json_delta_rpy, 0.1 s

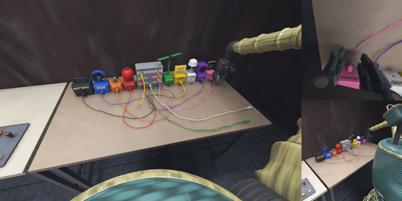R 769 -684 73, 10 -2 -99, 21 98 0, 46. Base. Head -13 44. Camera 130 -19 590, 70 -16 -70, -22 -98 0

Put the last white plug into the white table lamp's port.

{"arm": {"position": {"x": -9.9, "y": 0.2, "z": 2.2}, "rotation": {"roll": 0.0, "pitch": 0.1, "yaw": -4.1}}}
